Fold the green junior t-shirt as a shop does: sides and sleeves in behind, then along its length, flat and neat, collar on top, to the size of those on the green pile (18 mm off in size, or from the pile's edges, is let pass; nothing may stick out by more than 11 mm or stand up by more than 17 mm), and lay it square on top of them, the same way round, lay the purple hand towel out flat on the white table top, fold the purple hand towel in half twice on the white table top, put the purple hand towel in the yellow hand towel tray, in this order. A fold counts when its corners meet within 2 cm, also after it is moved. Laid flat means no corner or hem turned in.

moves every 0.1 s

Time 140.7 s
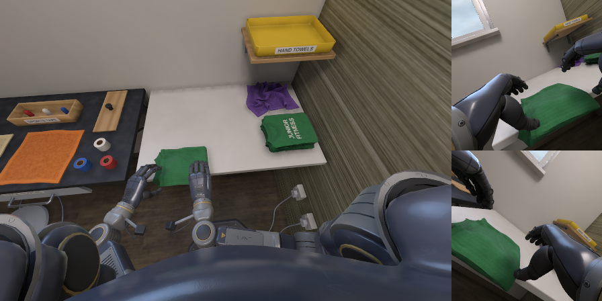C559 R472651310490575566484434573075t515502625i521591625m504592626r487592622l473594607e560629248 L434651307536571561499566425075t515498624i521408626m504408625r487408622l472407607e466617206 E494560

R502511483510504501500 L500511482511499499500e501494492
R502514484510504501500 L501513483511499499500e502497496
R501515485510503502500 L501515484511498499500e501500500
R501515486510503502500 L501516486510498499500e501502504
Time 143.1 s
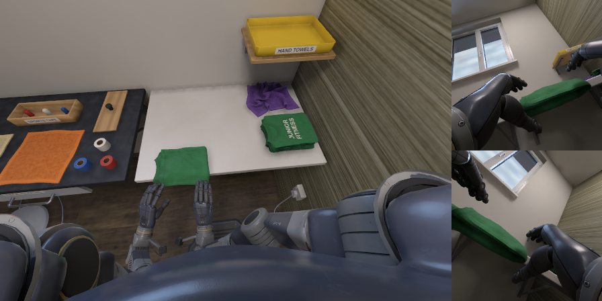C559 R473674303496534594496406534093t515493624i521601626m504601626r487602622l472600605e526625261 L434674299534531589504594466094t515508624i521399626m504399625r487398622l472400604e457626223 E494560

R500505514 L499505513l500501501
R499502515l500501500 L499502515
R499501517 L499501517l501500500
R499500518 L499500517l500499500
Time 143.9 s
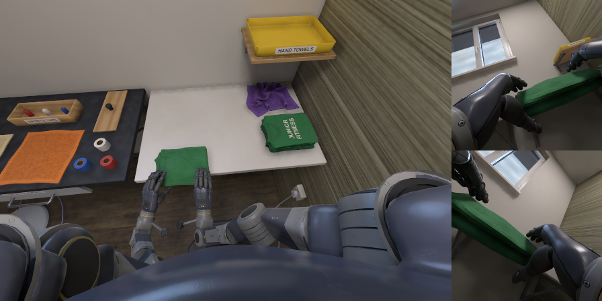C559 R472675318496534594496406534093t515493625i521601626m504601626r487602622l472600605e523623264 L433675314534531589504594466094t515508624i521399626m504399625r487398622l472399604e453629232 E494560

R499499513 L499500512
R500499509 L500499509
R501499504
L501499500
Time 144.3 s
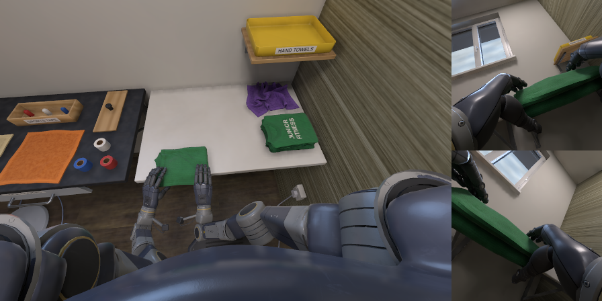C559 R471675322496534594496406534093t515493625i521601626m504601626r487602622l472600605e522623265 L433675318534531589504594466094t515508624i521399626m504399625r487398622l472399604e452629235 E494560

hold
hold
R501498499t500506500i500493500m500494500r500493500l500493503 L500498499t500492500i500507500m500507500r500508500l500503502
R501497499t500511500i500488500m500489500r500489500l501489504 L500497499t500488500i500511500m500512500r500512500l501506503
R501496498t500510500m500489500r500489500l500489503 L501496499t500489500i500510499m500512500r500512500l501508504
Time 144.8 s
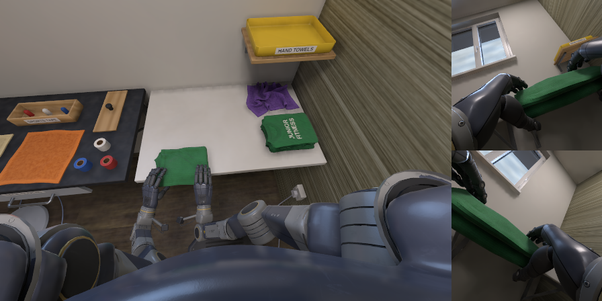C559 R472675322496534594496406534081t515499625i521594626m504595626r487596622l473592608e524623266 L432675318534531589504594466080t515501625i521406626m504406625r487405622l472402606e453629234 E494560

R501495498t500509499i500490499m500489499r500489500l500494501 L501495499t500490500i500509500m500512500r500512500l501511503
R501495498t500510500i500491500m500490500r500490500l499499499 L502495498t500490500i500510500m500505500r500505500l500511502
R501495497t500505500i500497500m500499500r500494500l499501499 L501495497t500496500i500505500m500505500r500505500
R501495497t501520498i500490499m500494499r500494500l499499498 L501495496t500497500i500503500m500504500r500504500l500504500
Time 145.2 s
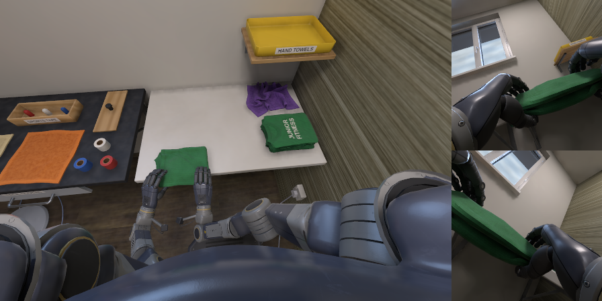C559 R472673321496534594496406534058t515510625i521583625m504584626r487583622l473582611e527624268 L432673317534531589504594466058t515490625i521417626m504416625r487415622l473415609e453629231 E494560

R501494496t500500499i500499500m500499500r500497500l499503498 L501494496t500498500i500501500m500502500r500507500l500504500
R501494496t501516498i500490499m500492499r500494500l500496498 L501494496t500484498i500508499m500504499l500504500
R501494496t499494500i500502500m500499500r500501500l500502499 L501494496t500497500i500502500m500502500r500502500l500502500
R501495496i500502500l500501500 L501494496t501486498i500509499m500507499r500505500l500505500
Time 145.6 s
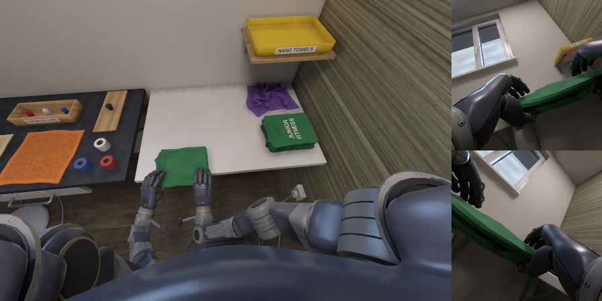C559 R472670320496534594496406534041t516521624i521576625m504579625r487579622l473581609e530625269 L433671316534531589504594466044t516481624i521422625m504420625r487422622l473420609e454628228 E494560

R501495496t499492501 L501495496t499507500i500497500m500499500r500497500l500497500
R501495496 L501495496
R501495496 L501495496t499509501
R501496497 L501496496
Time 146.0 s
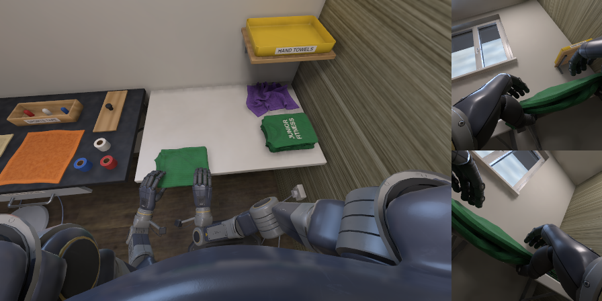C559 R472668318496534594496406534053t515513624i521581625m504580625r487581622l472584609e533625270 L433669314534531589504594466052t515487624i521420625m504420625r487419622l473417609e455627226 E494560

R501496498 L501496497
hold
R501499499
hold
hold
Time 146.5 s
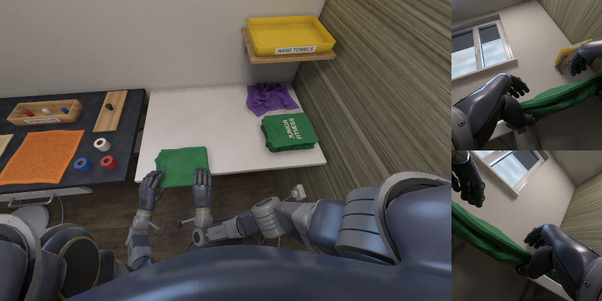C559 R472668318496534594496406534053t515513625i521581625m504580625r487581622l472584609e533626270 L433668314534531589504594466053t515488625i521420625m504419625r487419622l473417609e455627225 E494560

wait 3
R501500498t500506500i500495500m500496500r500495500l500496500 L501500498t500493499i500505500m500504500r500505500l500506500
R501501497 L501501497t500493499
R501501497t500506500i500495500m500496500r500495500l500496500 L501501496t500494500i500505500m500504500r500505500l500505500
R501501497t500505499i500495500m500496500r500494500l500496500 L501500497t500496500i500505500m500504500r500505500l500505500
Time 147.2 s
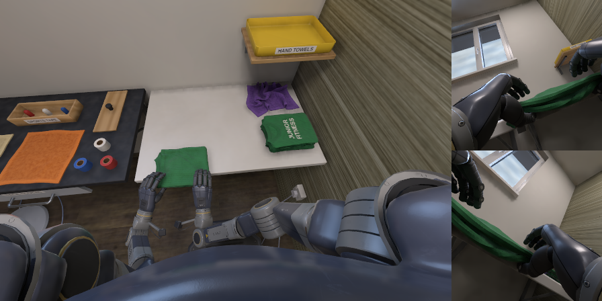C559 R472668317496534594496406534042t515519625i521575625m504576625r487576622l472579609e533626269 L433668313534531589504594466042t515481624i521425625m504424625r487424622l473423609e455627225 E494560

R501501497t500504500m500496501r500494500l500496500 L501500497i500505500m500504500r500505500l500505500
R501500497t500504500i500496500m500496500r500494500l500496500 L501501497t500497500i500504500m500504500r500505500l500505500
R501500497t500503500i500496500m500495500r500494500l500496500 L501501497t500497500i500504500m500504500r500505500l500505500
R501500497t500504500i500496500m500495500r500494500l500495500 L501500497t500497500i500504500m500504500r500505500l500505500
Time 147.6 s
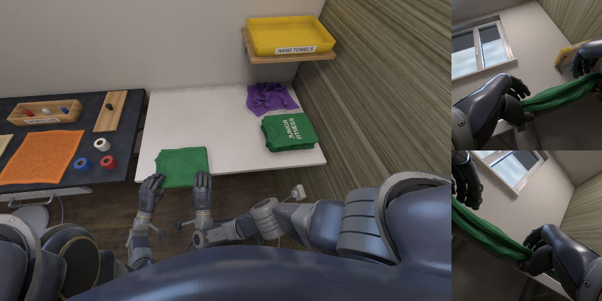C559 R472669316496534594496406534032t515523624i521570625m504571625r487568622l472574609e533626269 L433669312534531589504594466033t515478624i521430625m504429625r487430622l472429609e455627224 E494560

R501500497t500504500i500496500m500495500r500494500l500495500 L501500497t500496500i500504500m500504500r500505500l500505500
R501501497t500504500i500496500m500495500r500494500l500495500 L501500497t500496500i500504500m500504500r500505500l500505500
R501501497t500504500i500496500m500495500r500494500l500495500 L501500497t500496500i500504500m500504500r500505500l500505500
R500500497t500504500i500496500m500495500r500494500l500495500 L501501497t500496500i500504500m500504500r500505500l500505500
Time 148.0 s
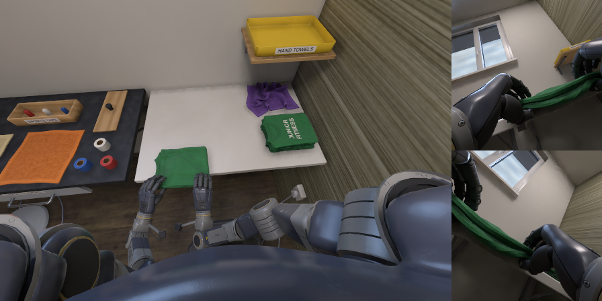C559 R472669315496534594496406534022t515527624i521565625m504564625r487561622l472567609e532626268 L433669311534531589504594466024t515474624i521435625m504434625r487437622l472436609e456627224 E494560

R501500497t500505500i500496500m500495500r500494500l500495500 L501501497t500496500i500504500m500504500r500505500l500505500
R501500497t500505500i500496500m500495500r500494499l500494500 L501500497t500496500i500504500m500504500r500505500l500505500
R501501498t500505500i500496500m500495500r500494499l500494500 L501501497t500496500i500504500m500504500r500505500l500505500
R501502498t500505500i500495500m500495500r500494500l501494500 L501502498t500495500i500505500m500504500r500506500l500505500
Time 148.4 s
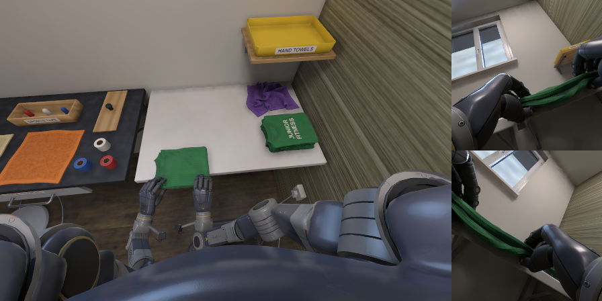C559 R472670314496534594496406534011t515533625i521560625m504558625r487554621l472560609e532626268 L433670310534531589504594466015t515469624i521440625m504439625r487443622l472442609e456627224 E494560

R501502498t500505500i500495500m500495500r500495500l501494500 L501501499t500495500i500505500m500504500r500506500l500505500
R501501499t500505500i500495500m500495500r500495500l500494500 L501501499t500495500i500505500m500504500r500506500l500505500
R501501499t500506500i500494500m500494500r500496500l500494500 Lt500495500i500505500m500504500r500506500l501505500
Rt500507499i500494499m500493499l500494500 Lt500494500i500506500m500505501r500506499l501505500
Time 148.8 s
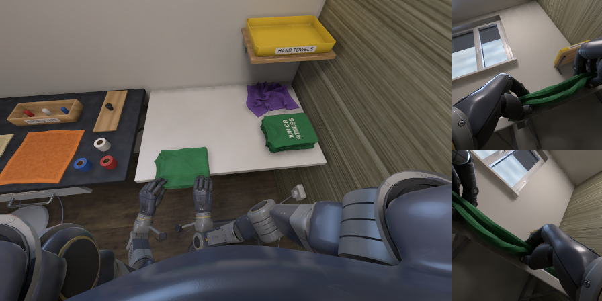C559 R472670314496534594496406534006t515535626i521557626m504554627r487548622l472553610e531625268 L433670310534531589504594466008t515466625i521444626m504443625r487449622l472448609e455627225 E494560

Rt500504499i500492499m500493499l500495500 Lt500493499i500507499m500505500
Ri500492498m500492498 Lt500496499i500509498m500506500
Ri500491498m500496498 Lm500507499
Rt501516496i499493497m501495497 Li500504499m500507499
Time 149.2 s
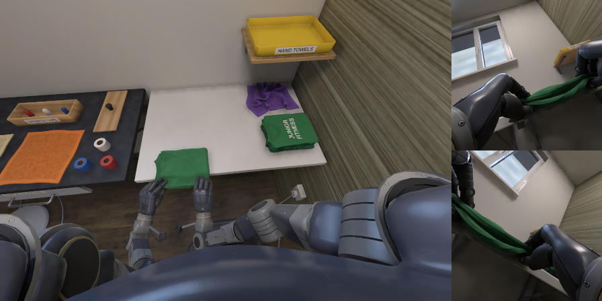C559 R472670314496534594496406534005t515532626i522553626m503551627r487548622l472549610e531625268 L433670310534531589504594466006t515469626i522448626m504447627r487452622l473451609e455627225 E494560

Rt503533487i498485493m501491495 Lt500492498i499505498m500503498
Rt506547475i497477488m502486492 Lt502474492i498513495m501506496
Rt507550471i496473486m502484491 Lt504459481i497522490m501511493
Lt506450471i497528485m501515491
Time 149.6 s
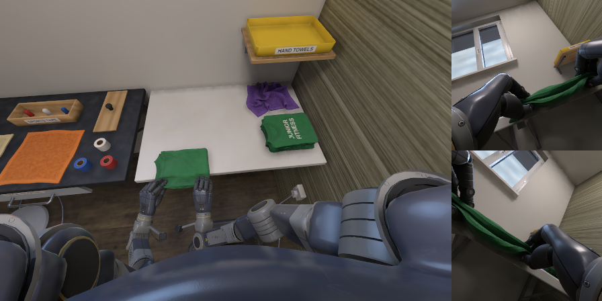C559 R472670314496534594496406534002t515536625i522554626m502552627r487548622l472549610e531625268 L433670310534531589504594466003t516466625i521448626m503447626r487453621l473451609e455627225 E494560

Ri497473486 Lm501515492
Rt507549471i497472486m503482491
hold
Lm496514492
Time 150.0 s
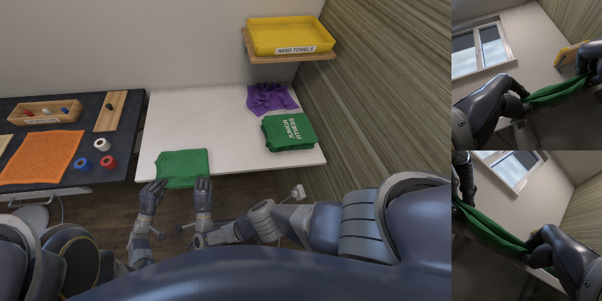C559 R472670314496534594496406534002t515536625i521554627m503553628r487548622l472549610e531625268 L433670310534531589504594466002t517465625i522447626m509447626r487452621l473451609e455627225 E494560

Rt507549471i497471485 Lt505453472
hold
Rm503481490
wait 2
Ri496471485
Rt507550470
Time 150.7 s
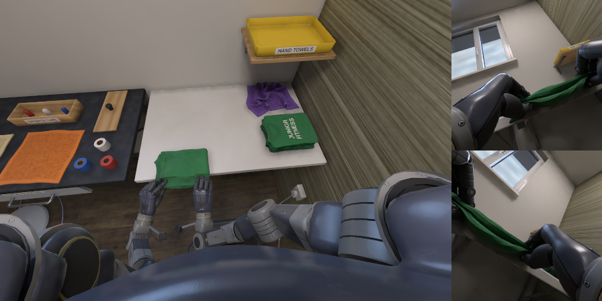C559 R472670314496534594496406534002t515536626i522554627m502552628r487548622l472549610e530625268 L433670310534531589504594466002t515464625i521447626m501447626r487453621l473451609e455627225 E494560

R501499500 L500499500
R500497501498500500500 L500496500498500500500
R500494501495500500500 L501494500496499500500
R500492501495500500500 L502492501495500500500
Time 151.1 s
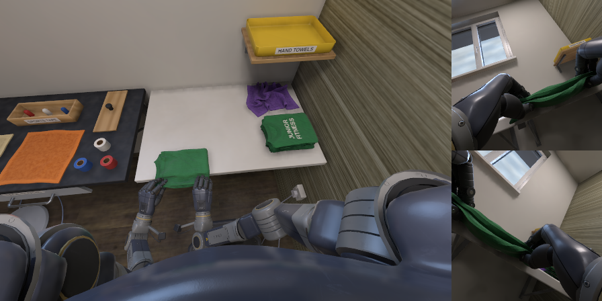C559 R472669314496538592496408538002t515536626i522553627m502552628r487548622l472549610e534626269 L433669310533535588504592462002t515465625i521447626m501447626r487453621l473451609e456626222 E494560

R501492501495500499500 L501491501494500499500
R501491501494500499500 L501491501494500499500e502494484
R501490501494500500500 L501490501494500499500e501494484
R500489501494499500500 L500489501494500499500
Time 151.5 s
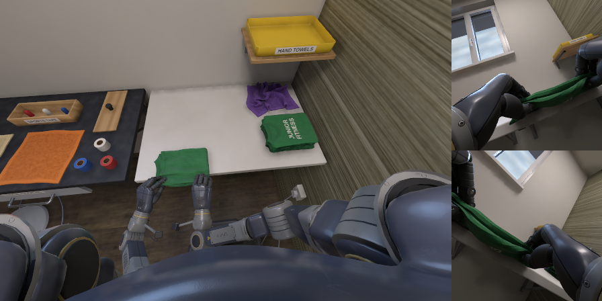C559 R472665315497547588495412547002t515536626i522553626m502552628r487548622l472549610e542628268 L433665311534542584505588453002t515465625i521447626m501447626r487453621l473451609e458624215 E494560

R500488501493499499500 L500488501493500500500
R500488502493500499500 L501488502493500500500
R500487502493500500500e512502494 L501487502493499499500
R500486503492500500500 L500486502492499499500
